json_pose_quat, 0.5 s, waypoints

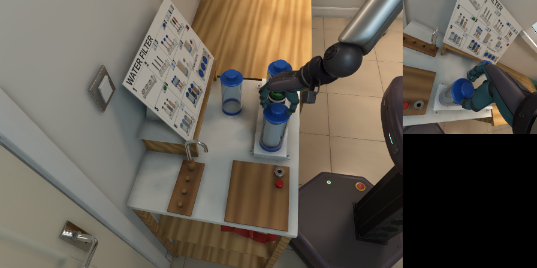R 432 -2 224, 1 1 -100, 93 -36 0, 56, tips 14 11 124, 24 82 125, 7 82 125, -10 40 62, -21 39 57. Base. Camera 484 546 868, 19 -54 -82, -98 -20 -9
{"arm": {"position": [0.432, -0.002, 0.224], "rotation": [0.002, -0.823, -0.567, -0.004], "gripper": 0.056, "thumb": [0.014, 0.011, 0.124], "index": [0.024, 0.082, 0.125], "middle": [0.007, 0.082, 0.125], "ring": [-0.010, 0.040, 0.062], "little": [-0.021, 0.039, 0.057]}, "base": [0.000, 0.000, 0.000]}

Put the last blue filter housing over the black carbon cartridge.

{"arm": {"position": [0.499, -0.072, 0.251], "rotation": [0.000, -0.891, -0.454, -0.004], "gripper": 0.057, "thumb": [0.015, 0.011, 0.125], "middle": [0.007, 0.083, 0.125], "ring": [-0.010, 0.040, 0.066], "little": [-0.021, 0.039, 0.059]}}
